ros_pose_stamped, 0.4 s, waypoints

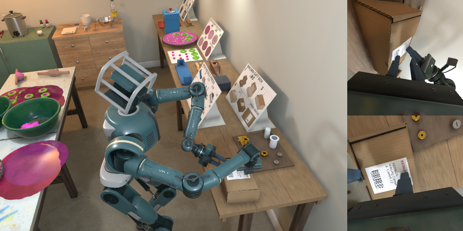R 599 -94 95, 4 30 -95, 99 10 7, 0. L 492 -68 120, 89 -24 -38, 41 9 91, 28. Base. Camera 379 -1034 1156, -10 79 -60, 99 9 -6
right_pose: {position: {x: 0.5988, y: -0.0943, z: 0.0949}, orientation: {x: -0.658, y: -0.738, z: -0.126, w: 0.087}}
right_gripper: {position: 0.0000}
left_pose: {position: {x: 0.4916, y: -0.0677, z: 0.1196}, orientation: {x: 0.608, y: 0.565, z: 0.296, w: 0.473}}
left_gripper: {position: 0.0282}
base: {forward: 0.0000, left: 0.0000, turn_left: 0.000}

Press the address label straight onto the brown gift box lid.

right_pose: {position: {x: 0.5645, y: -0.0989, z: 0.0945}, orientation: {x: -0.657, y: -0.738, z: -0.125, w: 0.090}}
left_pose: {position: {x: 0.4937, y: 0.0079, z: 0.1461}, orientation: {x: 0.506, y: 0.658, z: 0.369, w: 0.418}}
base: {forward: 0.0000, left: 0.0001, turn_left: 0.000}
